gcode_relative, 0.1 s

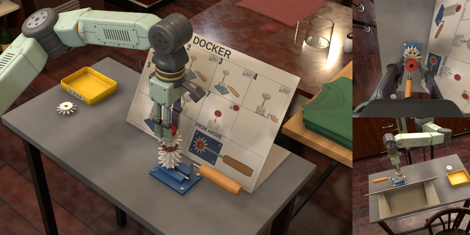R 571 -341 973, 0 0 -100, 100 -7 0, 36. Camera -169 -798 1723, 66 39 -64, 52 -85 1

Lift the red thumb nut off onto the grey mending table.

G91 G1 X-0.2 Y0.2 Z-0.4 A-0.2 B-0.1 C-11.4 S36.0
